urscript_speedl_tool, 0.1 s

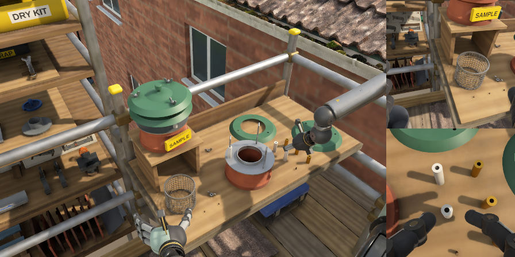R 406 940 1001, -19 80 57, 93 -5 37, 32, tips 0 -26 145, 23 98 133, 0 24 146, -23 98 133. L -111 748 513, -23 40 89, 97 0 25, 126, tips 0 76 145, 23 -74 147, 0 -74 147, -23 -74 147. Base. Camera 1052, -2 63 77, 100 4 0

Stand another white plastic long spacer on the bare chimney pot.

speedl(in_tool([-0.006, -0.009, 0.101, 0.00, 0.00, 0.00]), a=5) # right
rq_move(190) # right
set_thumb([0.000, 0.000, 0.000]) # right
set_index([0.000, 0.000, 0.000]) # right
set_middle([0.000, 0.000, 0.000]) # right
set_ring([0.000, 0.000, 0.000]) # right
speedl(in_tool([0.000, 0.000, 0.000, 0.00, 0.00, 0.00]), a=5) # left
rq_move(0) # left
set_thumb([0.000, 0.000, 0.000]) # left
set_index([0.000, 0.000, 0.000]) # left
set_middle([0.000, 0.000, 0.000]) # left
set_ring([0.000, 0.000, 0.000]) # left
set_base([0.000, 0.000, 0.00])
